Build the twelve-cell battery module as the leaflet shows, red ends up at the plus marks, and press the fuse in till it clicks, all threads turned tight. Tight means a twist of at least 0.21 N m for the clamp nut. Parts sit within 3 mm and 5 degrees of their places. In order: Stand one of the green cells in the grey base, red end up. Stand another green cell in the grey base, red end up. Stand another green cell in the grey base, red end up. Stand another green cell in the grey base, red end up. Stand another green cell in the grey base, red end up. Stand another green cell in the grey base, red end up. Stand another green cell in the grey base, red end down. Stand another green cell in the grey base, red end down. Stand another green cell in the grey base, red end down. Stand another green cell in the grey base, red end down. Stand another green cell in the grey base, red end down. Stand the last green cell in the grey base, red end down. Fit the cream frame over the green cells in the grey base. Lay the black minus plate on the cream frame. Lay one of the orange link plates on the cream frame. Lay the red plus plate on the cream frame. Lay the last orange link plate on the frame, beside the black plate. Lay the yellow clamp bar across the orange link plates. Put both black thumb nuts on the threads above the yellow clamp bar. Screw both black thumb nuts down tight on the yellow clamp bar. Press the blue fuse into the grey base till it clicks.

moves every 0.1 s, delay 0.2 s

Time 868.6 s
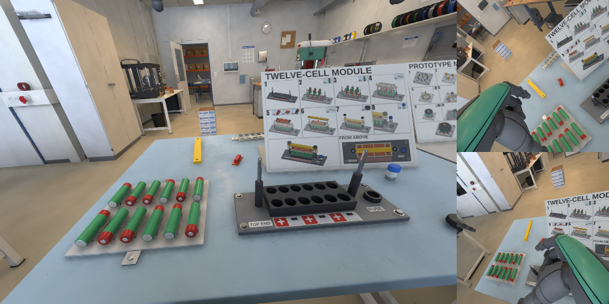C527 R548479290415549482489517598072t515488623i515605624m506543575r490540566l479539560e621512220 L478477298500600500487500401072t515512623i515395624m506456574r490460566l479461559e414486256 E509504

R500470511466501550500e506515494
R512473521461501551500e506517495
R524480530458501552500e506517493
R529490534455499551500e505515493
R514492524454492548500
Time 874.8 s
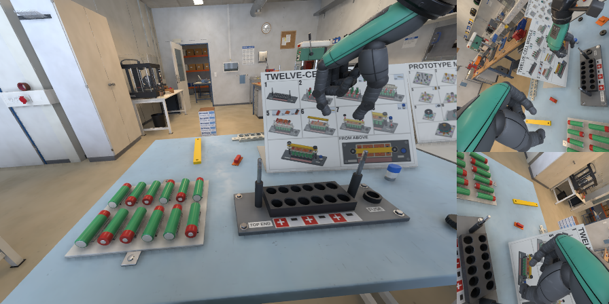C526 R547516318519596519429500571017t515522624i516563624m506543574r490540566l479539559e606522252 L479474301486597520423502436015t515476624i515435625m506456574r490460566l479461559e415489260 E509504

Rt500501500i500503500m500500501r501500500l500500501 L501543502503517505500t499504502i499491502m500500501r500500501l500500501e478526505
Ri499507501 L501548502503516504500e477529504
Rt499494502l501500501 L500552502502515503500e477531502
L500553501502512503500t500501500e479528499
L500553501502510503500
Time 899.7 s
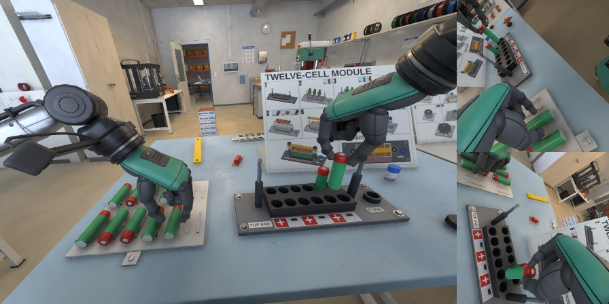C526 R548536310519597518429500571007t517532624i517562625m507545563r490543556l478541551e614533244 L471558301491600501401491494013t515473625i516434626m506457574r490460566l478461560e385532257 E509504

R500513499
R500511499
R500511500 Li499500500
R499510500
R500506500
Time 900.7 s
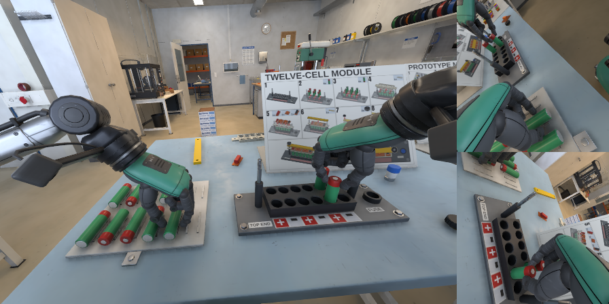C526 R548547311518597518429500571007t516532624i517562625m507545563r490543556l478541551e617539241 L471561301491600501401491494013t515473625i515434626m506457574r490460566l478461560e385533257 E509504

Rt500499500 Lt500500499i501506500
Rt500498500i500502500 L500501500t500493498i501507498
Ri500501500 Lt501482494i502517493m500500497r500500497l501500498
Lt503472490i505525489
Lt503470488i505526488m500500497r500500497l501500497
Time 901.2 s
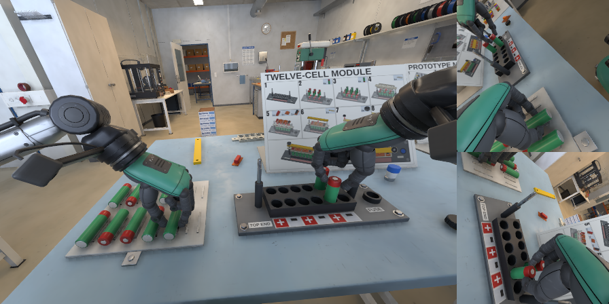C526 R548547311518597518429500571011t516530624i516565626m507545563r490543556l478541551e617539241 L471561301491600501401491494008t515471624i516439626m506457574r490460566l478461560e385533257 E509504

Lm500500497r500500497
Lm500500497r500500497l501500498
Lm500500497r500500497l501499498
Lm500500497r500500497l500500498
hold
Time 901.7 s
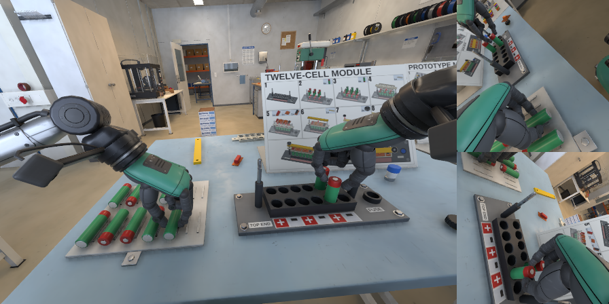C526 R548547311518597518429500571011t516529624i516565626m507545563r490543556l478541551e617539241 L471561301491600501401491494006t515469624i516440625m506456569r490460561l479461556e385533257 E509504

R500498500 L500498500t503472489m500500497r500499497l500500498
R500488500 L501489499501501500500
R499477500500499500500 L505478499502502500500m500500497r500499498l500499498e503491504
R496468499498497502500r500500501e493486510 L515472496507504500500e508486509
R493465500495495505500t500498500i500501500m500499505r500499502l500499504 L524472494512506501500
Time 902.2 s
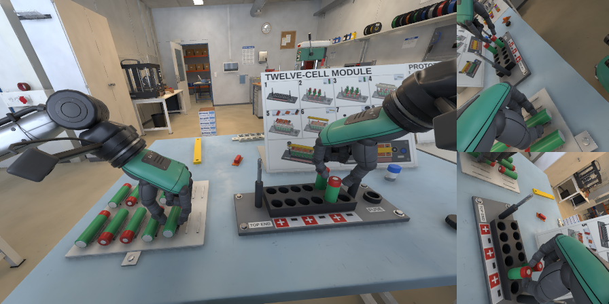C526 R548544311518597518429500571011t516529624i516565626m507545563r490543556l478541551e616538241 L472558301491600502401491495006t515469624i516440625m507456565r490459558l479460553e385533257 E509504

R490471501492492508500t499498500i499502500m500499506r500498506l500499503 L530474493514507501500m500499499r499499499l500499499
R488482501490490509500t499497501m500500506r500499504l501498506 L532478493515508501500
R487487502489489509500m500500503 L533480493516508501500
R487487501489489510500m500500502r500498503l500500503 L533479493516508500500e519484514
R486487501490490510500m499500502r500498504l500500502 L533479492516508500500e520482513
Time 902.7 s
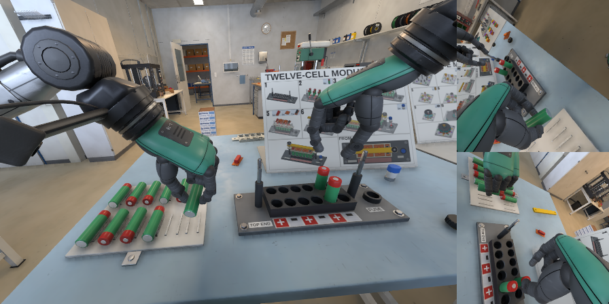C526 R542530310505600507420500560014t515527624i515567626m507544569r490541561l478540556e611533249 L486544299491596526401489505007t515469624i516440625m507455563r490458556l478459551e392526264 E509504

R486487501490490510500i500501500l500500502 L532480492516508501500e521483512
R486487501489489510500m500500502 L532480493516508501500e523482511
R486487502489489510500t500499500m500500502r500501501 L532480493516508500500e523482509
R486488502489490509500m500500502r500501501 L531481493515508500500e524483508
R486488502490490509500m500500502 L529482494515508500500e522486507
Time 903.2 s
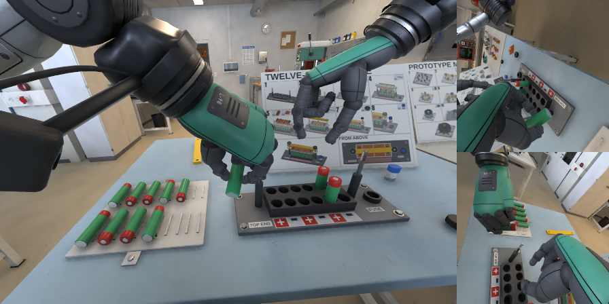C526 R534523310487598485410495543016t515526625i515568626m506544571r490539565l478539559e602531257 L504533297495584554403484516007t515469624i516440625m507455563r490458556l478459551e404516271 E509504

R486487501490489510500 L523486495512506500500e517488504
R485488501489489510500 L516490496508504500500
R485488501490490509500 L508494498504503500500
R486490501491491508500
R488497496493493506500
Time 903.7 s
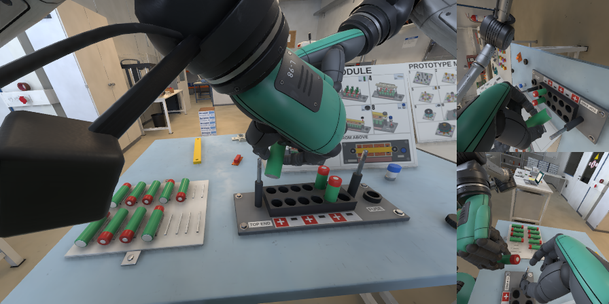C527 R526516310476589462405486527016t515525625i515569626m506544573r490540566l478539559e590529265 L517525295501571571405479523007t515469624i516440625m507455563r490458556l478459551e414509275 E509504

R491504492496496504500
R496504493
R499501497 Lt504471489r500499499
R500500499499500500500
hold
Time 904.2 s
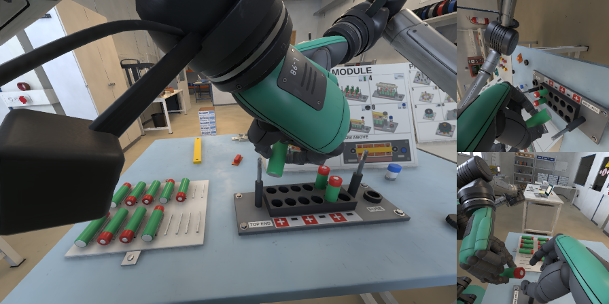C527 R521515307473584452404480520016t515525625i515569626m506544573r490540566l478539559e584531268 L517524295502571571405479523007t515469624i516440625m507455563r490458556l478459551e414508275 E509504

hold
R499503497500502501500
R499505494500503503500
R498506492
R498507491499501501500
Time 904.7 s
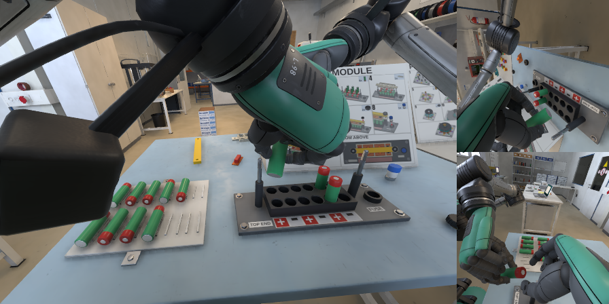C527 R521516307471583452405479522016t515525625i515569626m506544573r490540566l478539559e586533268 L517525295502571571405479523007t516469624i516440625m507455563r490457556l478459551e415508275 E509504

R496507491499501501500
R496506493
R498503496
R500501498
hold
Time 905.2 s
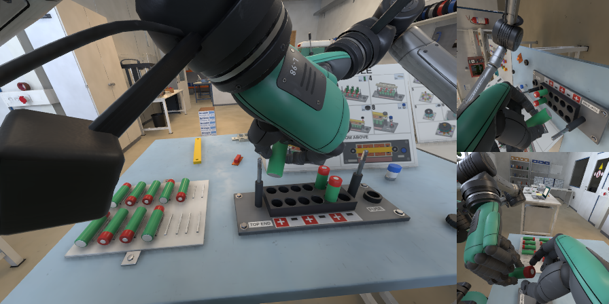C527 R519519303468582452406477523016t515525625i515569626m506544573r490540566l478539559e590538266 L517524295502571571405479523007t516469624i516440625m507455563r490457556l478459551e414508275 E509504

Rt500505500i500496500
Rt500507500i500494500
Ri500494500
Rt500506500i500494500
Rt500502499i500497499
Rt500507497i501491497
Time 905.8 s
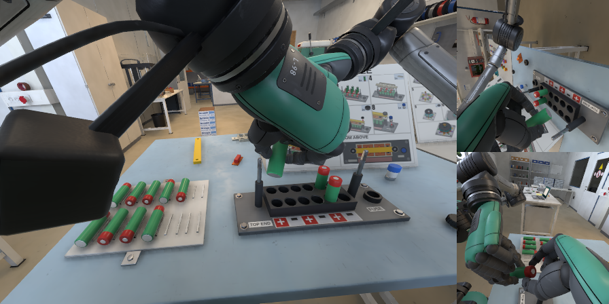C527 R519520303468582452406477523009t515531625i515565626m506544574r490540566l478539559e590539265 L517525295502571571405479523007t516469624i516440625m507455563r490457556l478459551e415508275 E509504

Rt501514495i502485495m500500497r500500497l501500497
Rt502518494i503482494
Rm500500497r500500497
Rm500500497r500500497l501500498
Rm500500497l500500498
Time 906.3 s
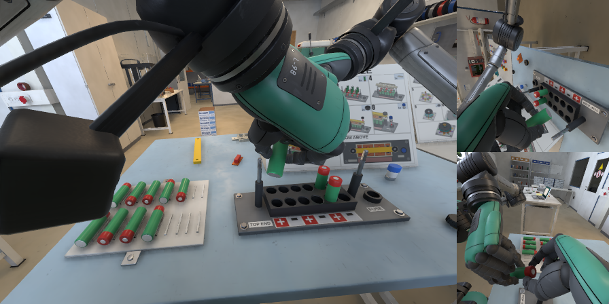C527 R519520303468582452406477523006t515532624i515562625m506544571r490540563l479539557e590539265 L517524295502571571405479523007t516469624i516440625m507455563r490457556l478459551e415508275 E509504

Rm500500497r500500497l500500498
Rm500500497r500500497l500500498
Lt503478492i503519492
Rm500500497r500501498l500501498 Lt501492498i501507498
Lt500501500i500499500
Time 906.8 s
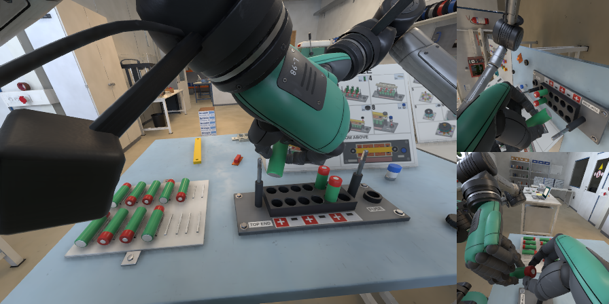C527 R519520303468582452406477523006t515532624i515562625m507545566r491540559l479539554e590539265 L517524295502571571405479523007t516469624i516439625m507455563r490457556l478459551e415508275 E509504

Rm500500497r499501498l500501498 Lt500502500
Lt500502500i500499500
Lt500502500i500499500
Rr500502499l500501499 Lt500505500i500495500m500500502r500501501l500501501
Lt500507500i500491500r500501502l501502503
Lt500505500i500493500m500502507r500500505l501502505
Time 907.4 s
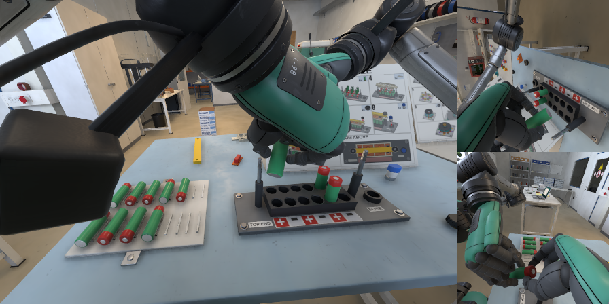C527 R519520303468582452406477523006t515532624i515562625m507545563r490541557l478541551e590539265 L517524295502571571405479523011t515471624i516436626m507455563r490457556l478459551e415508275 E509504

L500500500i500497500m500502508r500501504
R500499500 L499499499m500501507r500501507
R501500502502502497500e504494497 L496494494500499500500m500499504l500500502
R503501503505505495500 L490490492498498500500t500499500i499501500m500499502r500501504
R506501504508507493500 L480499503496496499500r500500502l500500502
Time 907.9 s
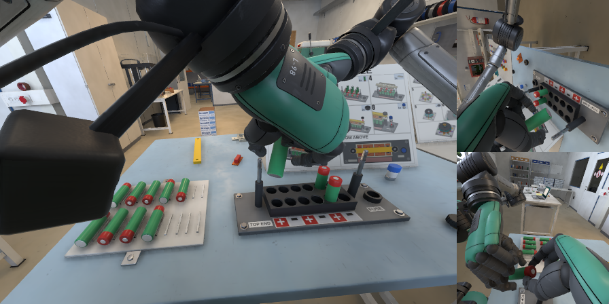C527 R519520303468582452406477523006t515532624i515562625m507545563r490543556l478542551e590539265 L517524295502571571405479523020t515478624i516429626m507457572r490459562l479461556e414509275 E509504

R507503506509509491500 L472512518494494498500m500500501l501500503
R507503508510510490500 L467520527493493498500t500499500i500502500l501500502
R507503508511510489500 L466521528492493498500i500501500
R508502507511510489500 L466521527493493498500t500495499i501506499e475518487
R507502506510510490500 L467521527493492499500t500498500i500502500
